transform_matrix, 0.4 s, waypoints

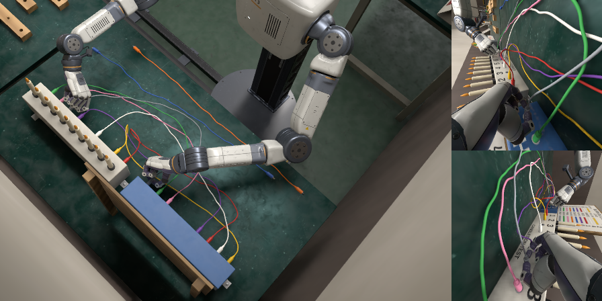R 715 -333 47, 73 0 -68, -6 100 -6, 0, tips 17 37 106, 20 59 108, 6 45 62, -10 43 56, -22 42 51. L 712 55 47, 72 5 -69, 4 99 12, 1, tips 18 -35 106, 18 -58 108, 6 -46 63, -10 -43 56, -22 -42 50. Base. Camera 933 434 1490, -31 -18 -93, -68 73 9
right matrix: -0.680 -0.057 0.731 0.715 -0.085 0.996 -0.001 -0.333 -0.729 -0.063 -0.682 0.047; gripper: 0.000; thumb: 0.017 0.037 0.106; index: 0.020 0.059 0.108; middle: 0.006 0.045 0.062; ring: -0.010 0.043 0.056; little: -0.022 0.042 0.051
left matrix: -0.691 0.043 0.722 0.712 0.118 0.992 0.054 0.055 -0.714 0.122 -0.690 0.047; gripper: 0.001; thumb: 0.018 -0.035 0.106; index: 0.018 -0.058 0.108; middle: 0.006 -0.046 0.063; ring: -0.010 -0.043 0.056; little: -0.022 -0.042 0.050
base: 0.000 0.000 0.000

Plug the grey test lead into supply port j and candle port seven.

right matrix: -0.675 -0.098 0.731 0.724 -0.113 0.993 0.029 -0.332 -0.729 -0.063 -0.682 0.046; thumb: 0.019 0.053 0.096; index: 0.021 0.043 0.098; ring: -0.011 0.043 0.056
left matrix: -0.686 0.078 0.723 0.722 0.139 0.990 0.025 0.056 -0.714 0.118 -0.690 0.046; gripper: 0.000; thumb: 0.020 -0.053 0.095; index: 0.022 -0.041 0.097; middle: 0.006 -0.045 0.063; ring: -0.011 -0.042 0.056
